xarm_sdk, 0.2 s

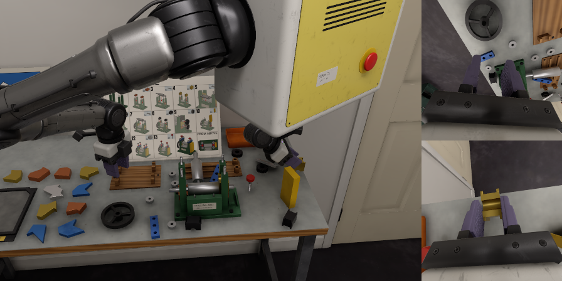R 197 -272 74, -38 -67 -64, -87 50 -1, 29. L 371 272 189, 0 0 -100, 48 -88 0, 35. Base. Camera -422 521 830, 66 -48 -57, -59 -81 -1
right.set_servo_cartesian([196.8, -272.0, 73.8, -179.4, -50.0, -120.5])
right.set_gripper_position(260)
left.set_servo_cartesian([371.1, 272.4, 189.0, -180.0, 0.1, 28.7])
left.set_gripper_position(314)
base.move(0.0, 0.0, 0.0)

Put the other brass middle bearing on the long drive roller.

right.set_servo_cartesian([204.3, -251.2, 121.2, -177.8, -47.8, -126.2])
right.set_gripper_position(0)
left.set_servo_cartesian([371.8, 272.4, 189.3, -180.0, 0.1, 28.7])
base.move(0.0, -0.1, 0.0)
